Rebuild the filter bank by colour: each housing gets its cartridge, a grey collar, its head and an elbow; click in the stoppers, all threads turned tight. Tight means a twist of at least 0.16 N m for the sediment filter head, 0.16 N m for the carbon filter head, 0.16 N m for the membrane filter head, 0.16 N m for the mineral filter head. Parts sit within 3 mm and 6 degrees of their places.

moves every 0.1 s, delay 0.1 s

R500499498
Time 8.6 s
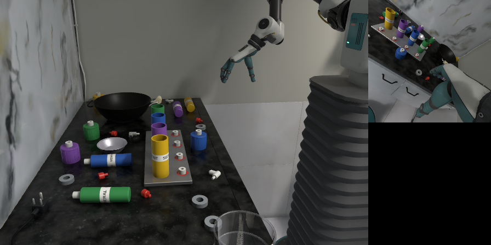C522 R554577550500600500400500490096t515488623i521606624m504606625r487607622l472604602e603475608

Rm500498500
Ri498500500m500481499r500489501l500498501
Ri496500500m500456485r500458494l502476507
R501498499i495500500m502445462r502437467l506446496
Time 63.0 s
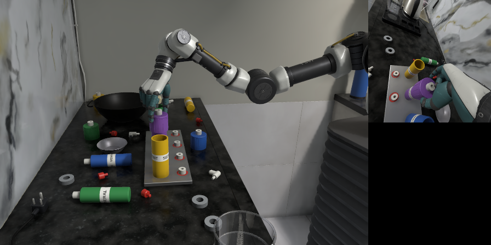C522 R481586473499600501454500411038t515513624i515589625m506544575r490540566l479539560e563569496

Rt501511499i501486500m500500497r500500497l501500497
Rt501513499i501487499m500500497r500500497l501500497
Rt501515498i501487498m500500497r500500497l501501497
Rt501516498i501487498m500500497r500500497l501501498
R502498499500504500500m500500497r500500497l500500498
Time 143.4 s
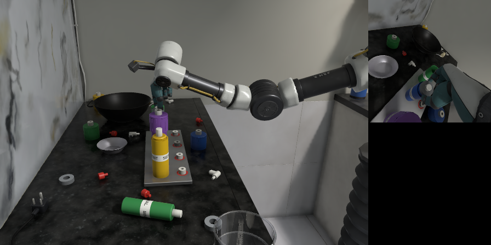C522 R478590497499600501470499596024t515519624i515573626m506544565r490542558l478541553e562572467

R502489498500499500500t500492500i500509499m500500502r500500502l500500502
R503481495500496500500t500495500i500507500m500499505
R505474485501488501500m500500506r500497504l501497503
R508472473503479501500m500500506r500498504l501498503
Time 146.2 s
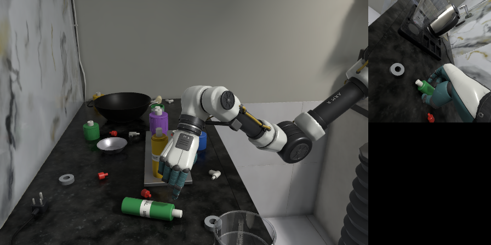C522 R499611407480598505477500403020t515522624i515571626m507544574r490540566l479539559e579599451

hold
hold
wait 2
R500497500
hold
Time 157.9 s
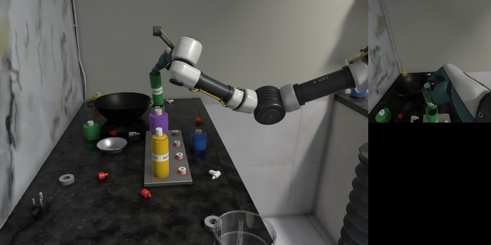C522 R475561515436567537522469593003t516535623i516560625m507545563r490543556l478542551e568580479

R500499492
R500499493
R501500497499500500500
R503501502496500501500
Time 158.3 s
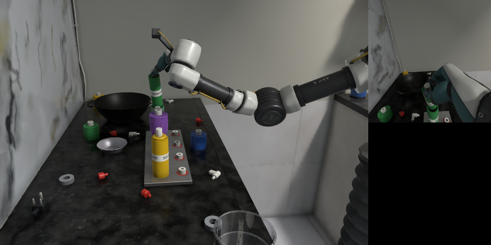C522 R475562512436567537522469593003t516535623i516560625m507545563r490543556l478542551e568581477

R504501508493500502500
R505501512492500503500
R506503515491500502500
R505506515490500502500
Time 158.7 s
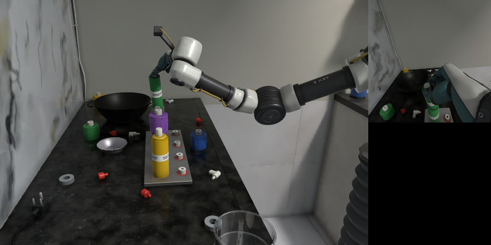C522 R475562514434568532522477595003t516535624i516560625m507545563r490543556l478542551e568580480

R505506515491500502500t501533483
R505508513492500501500
R503509508
hold
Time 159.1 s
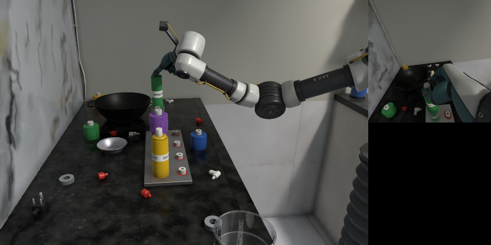C522 R477564519432569523522490597003t518535623i516561625m507545563r490543556l478542551e571578488

Rt498533484i507465480
hold
hold
hold
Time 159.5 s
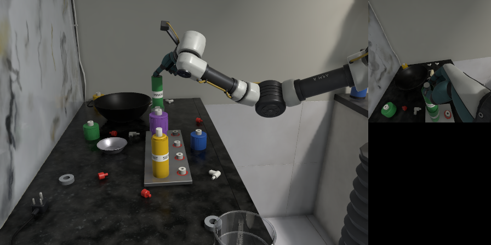C522 R477564520431569522522491597003t519535623i516561625m507545563r490543556l478542551e571578489

R500518500
R500531499
R500540499
R500540499t496533484
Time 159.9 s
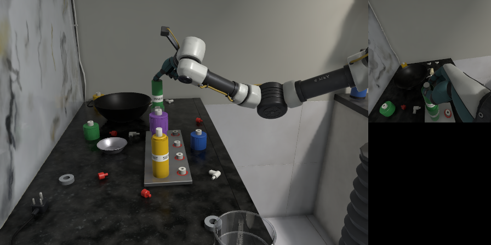C522 R477570520431569522522491597003t519535623i516560625m507545563r490543556l478542551e572580490

R500539500
R500537499
R500535499
R500533499
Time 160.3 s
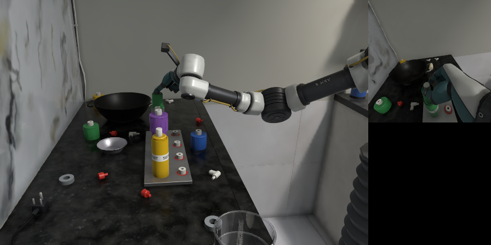C522 R477582520431569522522491597003t519535623i516560625m507545563r490543556l478542551e576585492

R500531500
R501529500
R501528499
R501526499t495533484
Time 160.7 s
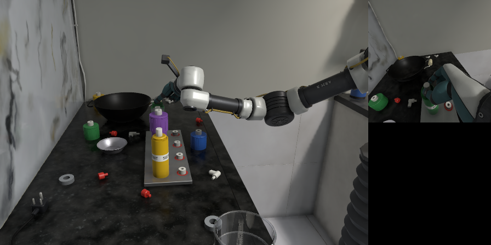C522 R477590520431569522522491597003t519535623i516560625m507545563r490543556l478542551e579588492

R500522499t501534483i506466481
hold
R499516499
R499510499
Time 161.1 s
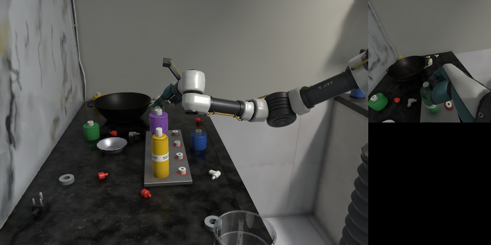C522 R477591520430568523522490597003t521535623i517560625m507545563r490543556l478542551e580589492

R499505499
R499501499
R500500499
hold
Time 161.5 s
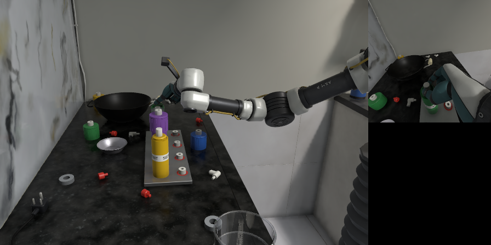C522 R477591520432570522522491597003t520535623i517560625m507545563r490543556l478542551e579588492

hold
Rt500527488i504474487
R500500499t500509497i501490497
R500499499t500499500i500501500
R501498499t500497500i500503500
R504492497t500495500i500504500
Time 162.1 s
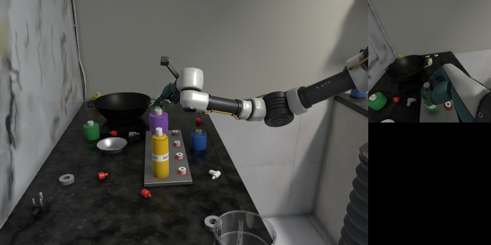C522 R477591520432570522522491597005t519534624i516562625m507545563r490543556l478542551e579588492

R508483495500499500500t498491500i500507500m500499505r500498504l501498503
R512469489502495499500t497493501i499506500m500499506r500499503l500499503
R515459482503491498500t497496501i499502500m499500506r500498507l500498505
R517452472506484496500t497499500i499500500m499500506r500499504l500499503
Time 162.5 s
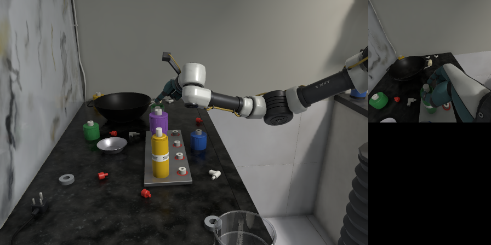C522 R479586518432570521520490598015t518526624i516569625m507544567r490542558l478541553e580587494

R516451463508478495500t498493500i499506500m500500502r500500504
R516452455510472494500t499485500i500515500m500500502r500500502l501500502
R516455451511470493500i500513500m500500502r500500502
R517463448512468492500m500499503r500500502
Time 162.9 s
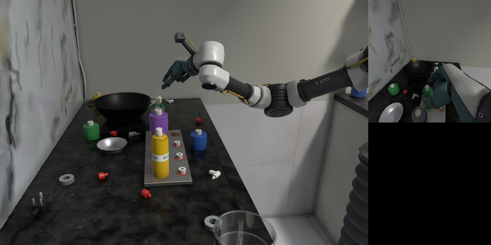C522 R485567504432573509492480598027t515518624i515576625m506544571r490541563l478540557e581583502

R517468444512465492500r500500502l500500502
R518478442512464492500r500499501
R518485441512464492500r500499501
R517493441512465491500
